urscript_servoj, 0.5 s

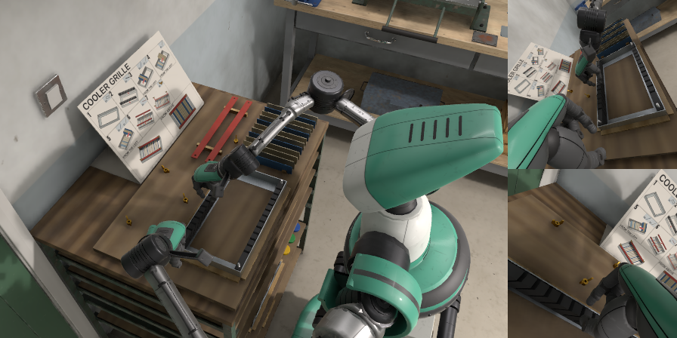R joints 110 26 -96 104 60 -80 83, 546 3 74, 3 1 -100, 100 -3 3, 7, tips 15 30 124, 16 60 126, 7 45 63, -10 43 56, -22 41 51. L joints 125 73 -94 100 128 -78 -41, 471 257 200, 0 -6 -100, -33 94 -6, 12, tips 15 -28 124, 15 -66 126, 7 -44 74, -10 -40 66, -21 -39 60. Torso joints 202. Base. Camera 121 662 1080, 26 -60 -75, -91 -40 1
servoj([1.9184, 0.4552, -1.6679, 1.8094, 1.0418, -1.3948, 1.4549]) # right
rq_move(235) # right
set_thumb([0.015, 0.030, 0.124]) # right
set_index([0.016, 0.060, 0.126]) # right
set_middle([0.007, 0.045, 0.063]) # right
set_ring([-0.010, 0.043, 0.056]) # right
set_little([-0.022, 0.041, 0.051]) # right
servoj([2.1855, 1.2802, -1.6456, 1.7470, 2.2323, -1.3625, -0.7074]) # left
rq_move(222) # left
set_thumb([0.015, -0.028, 0.124]) # left
set_index([0.015, -0.066, 0.126]) # left
set_middle([0.007, -0.044, 0.074]) # left
set_ring([-0.010, -0.040, 0.066]) # left
set_little([-0.021, -0.039, 0.060]) # left
set_torso([0.202])
set_base([0.000, 0.000, 0.0000])

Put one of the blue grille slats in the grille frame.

servoj([1.9847, 0.4367, -1.6050, 1.7464, 1.1665, -1.4561, 1.3661]) # right
rq_move(221) # right
set_thumb([0.015, 0.027, 0.124]) # right
set_index([0.015, 0.066, 0.125]) # right
set_middle([0.007, 0.044, 0.071]) # right
set_ring([-0.010, 0.041, 0.064]) # right
set_little([-0.021, 0.039, 0.057]) # right
servoj([2.1833, 1.2800, -1.6470, 1.7470, 2.2319, -1.3606, -0.7087]) # left
set_thumb([0.015, -0.027, 0.124]) # left
set_index([0.015, -0.066, 0.125]) # left
set_ring([-0.010, -0.041, 0.066]) # left
set_base([0.000, 0.000, 0.0002])
